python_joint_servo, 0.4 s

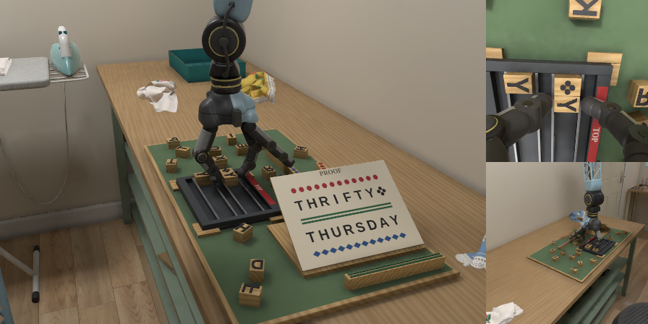R joints -30 73 7 117 33 -14 -20, 428 279 50, 3 1 -100, 94 35 3, 33, tips 0 -29 176, 30 124 158, 0 27 178, -30 124 158. Torso joints 843. Camera 452 -630 484, 0 91 -41, 100 0 1
arm.servo_j([-0.525, 1.282, 0.126, 2.040, 0.568, -0.243, -0.355])
arm.gripper.move(0.033)
arm.move_thumb(0.000, -0.029, 0.176)
arm.move_index(0.030, 0.124, 0.158)
arm.move_middle(0.000, 0.027, 0.178)
arm.move_ring(-0.030, 0.124, 0.158)
torso.move(0.843)

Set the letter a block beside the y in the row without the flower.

arm.servo_j([-0.572, 1.217, 0.108, 2.048, 0.673, -0.187, -0.284])
arm.gripper.move(0.045)
arm.move_thumb(0.000, -0.035, 0.176)
arm.move_index(0.030, 0.125, 0.157)
arm.move_middle(0.000, 0.032, 0.178)
